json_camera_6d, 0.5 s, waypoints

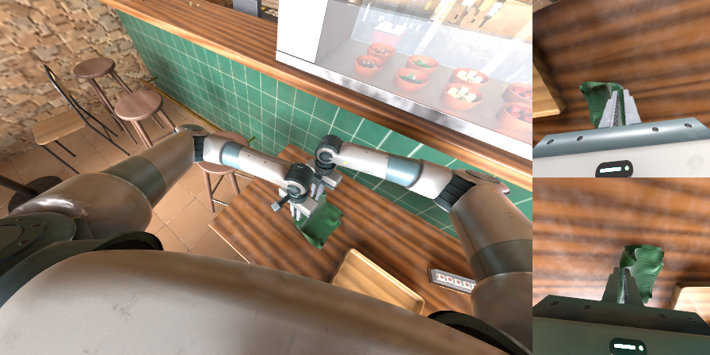R 210 76 752, 6 63 77, 71 52 -48, 12. L 122 151 704, 13 57 81, -70 -53 48, 13. Base. Camera 1544, 0 -53 -85
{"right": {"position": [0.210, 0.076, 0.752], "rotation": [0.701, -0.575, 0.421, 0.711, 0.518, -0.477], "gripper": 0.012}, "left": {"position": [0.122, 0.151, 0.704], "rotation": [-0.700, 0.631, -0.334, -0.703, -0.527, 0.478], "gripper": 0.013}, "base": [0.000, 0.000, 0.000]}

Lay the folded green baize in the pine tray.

{"right": {"position": [0.202, 0.080, 0.772], "rotation": [0.701, -0.576, 0.420, 0.711, 0.517, -0.477], "gripper": 0.007}, "left": {"position": [0.114, 0.155, 0.725], "rotation": [-0.700, 0.631, -0.334, -0.703, -0.526, 0.478], "gripper": 0.007}, "base": [0.000, 0.000, 0.000]}
